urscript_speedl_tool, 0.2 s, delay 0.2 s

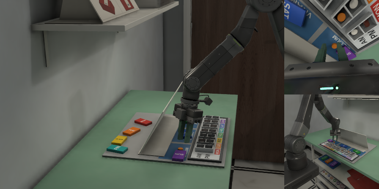R 140 597 1379, -16 98 -11, 57 1 -82, 27. Base. Camera 645, -1 29 96, 100 3 0

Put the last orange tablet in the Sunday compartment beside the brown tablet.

speedl(in_tool([-0.006, 0.005, 0.004, 0.00, -0.03, -0.05]), a=5)
rq_move(192)
set_base([0.000, 0.000, 0.00])
